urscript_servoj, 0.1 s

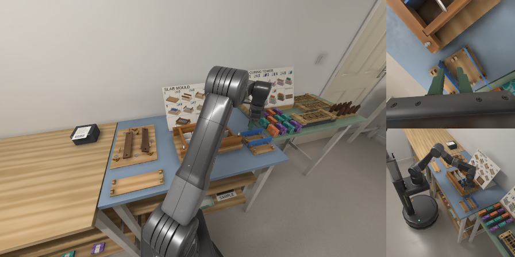R joints 47 50 52 0 79 -107, 451 -510 990, 0 1 -100, 87 -50 0, 24. Torso joints 437. Base. Camera -85 -25 1490, 76 -20 -62, -26 -97 0
servoj([0.8171, 0.8644, 0.9017, 0.0077, 1.3775, -1.8662])
rq_move(199)
set_torso([0.437])
set_base([0.000, 0.000, 0.0000])

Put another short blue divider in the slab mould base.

servoj([0.8722, 0.9121, 0.8229, -0.0005, 1.4066, -2.1553])
set_base([0.000, 0.000, -0.0001])
